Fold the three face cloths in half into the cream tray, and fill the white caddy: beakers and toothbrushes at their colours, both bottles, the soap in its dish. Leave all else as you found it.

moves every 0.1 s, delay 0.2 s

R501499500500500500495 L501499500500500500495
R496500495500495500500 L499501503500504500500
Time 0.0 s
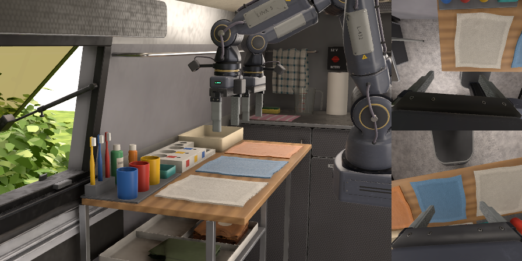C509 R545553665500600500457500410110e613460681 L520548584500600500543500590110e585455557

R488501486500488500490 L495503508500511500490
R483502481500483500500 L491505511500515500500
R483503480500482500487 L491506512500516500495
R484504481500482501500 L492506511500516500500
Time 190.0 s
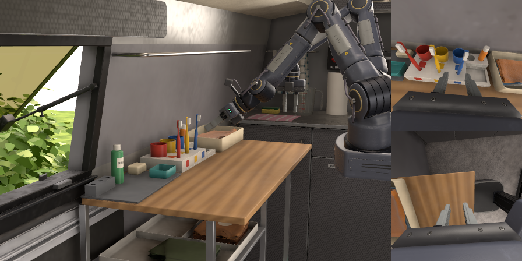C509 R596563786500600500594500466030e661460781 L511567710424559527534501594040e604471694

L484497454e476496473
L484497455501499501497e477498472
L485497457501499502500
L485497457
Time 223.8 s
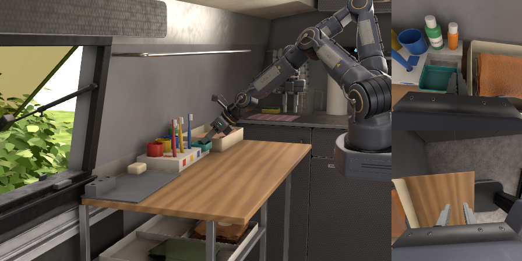C509 R596563786500600500594500465030e661460781 L507587749433571523533500595002e602495713

L493499502
L493500501500499500500
L493500500
L494499501
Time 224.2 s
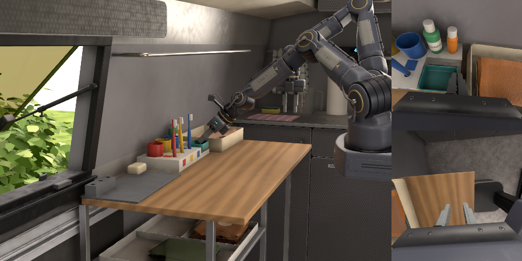C509 R596563786500600500594500465030e661460781 L504587750433571522532500595002e601497713

L495499501
L495500500
hold
hold
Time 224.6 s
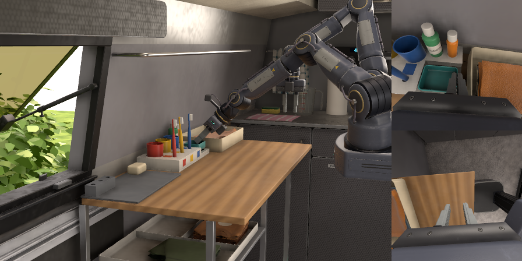C509 R596563786500600500594500465030e661460781 L501587751433571522531500595002e599499714

hold
L501499499
L501501499
L501502499
L500502499
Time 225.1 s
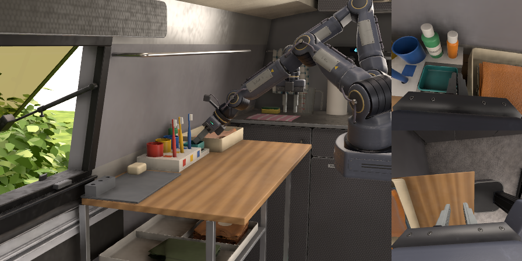C509 R596563786500600500594500465030e661460781 L500587751433571522531500595002e598500714

L500503498
L501504498
L501504499
L501503499
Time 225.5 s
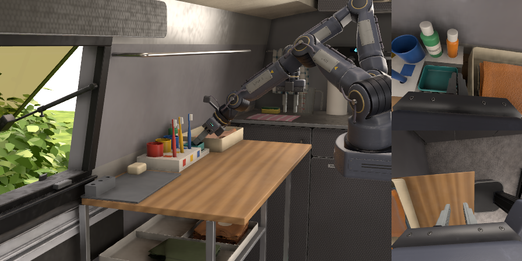C509 R596563786500600500594500465030e661460781 L500589751433571522531500595002e598501714

L500502499
L500502498
hold
hold
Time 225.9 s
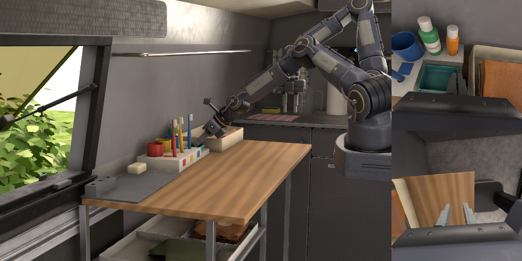C509 R596563786500600500594500465030e661460781 L500591751433571522531500595002e598502714

hold
L501499499500500500515
hold
hold
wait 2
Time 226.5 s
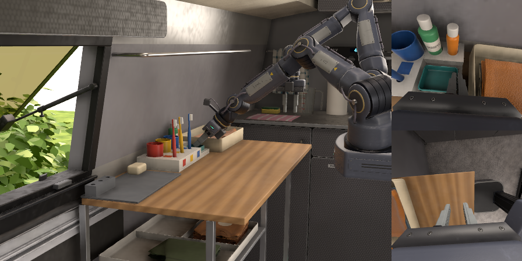C509 R596563786500600500594500465030e661460781 L500591751433571522531500595007e597502714

hold
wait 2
L510489496
L519479493
L522475492
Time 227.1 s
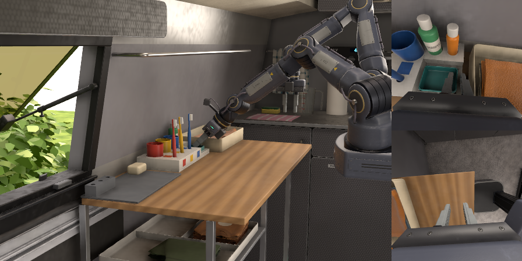C509 R596563786500600500594500465030e661460781 L500591751433571522531500595017e597502714

L519480492
L512488495
hold
hold
